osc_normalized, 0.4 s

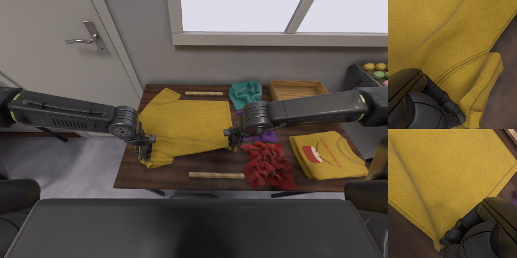R 340 -155 830, -45 -4 -89, 89 9 -45, 0, tips 13 35 105, 19 44 106, 3 40 106, -11 39 102, -23 40 92. L 289 185 820, -64 7 -77, -76 8 64, 0, tips 11 -40 104, 18 -39 104, 5 -47 108, -11 -38 102, -23 -40 91. Base. Head 0 58. Camera 122 0 1312, 53 0 -85, 0 -100 0

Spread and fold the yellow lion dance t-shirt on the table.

[-0.007, -0.002, -0.001, -0.002, 0.004, -0.002, 1.00, 0.000, 0.000, 0.000, 0.000, 0.000, 0.000, 0.000, 0.000, 0.000, 0.000, 0.000, 0.000, 0.000, 0.000, 0.000, 0.006, 0.001, 0.003, 0.000, 0.000, 0.000, 0.99, 0.000, 0.000, 0.000, 0.000, 0.000, 0.000, 0.000, 0.000, 0.000, 0.000, 0.000, 0.000, 0.000, 0.000, 0.000, 0.000, 0.000, 0.000, 0.000, 0.000]
